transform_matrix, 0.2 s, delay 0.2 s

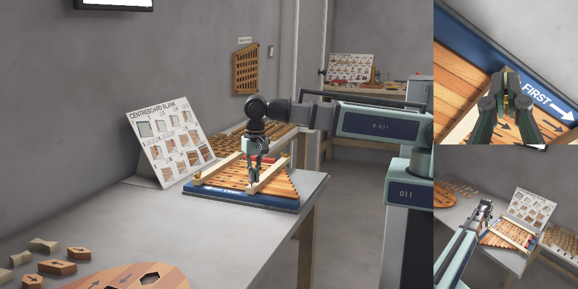R 225 -517 958, 0 0 -100, 65 -76 0, 3. Base. Camera 1554 -31 1440, -88 -41 -26, -42 91 0
matrix: 0.761 0.649 0.002 0.225 0.649 -0.761 -0.001 -0.517 0.000 0.002 -1.000 0.958; gripper: 0.003
base: 0.000 0.000 0.000

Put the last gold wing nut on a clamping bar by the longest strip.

matrix: 0.763 0.647 0.001 0.224 0.647 -0.763 -0.002 -0.518 0.000 0.002 -1.000 0.953; gripper: 0.000
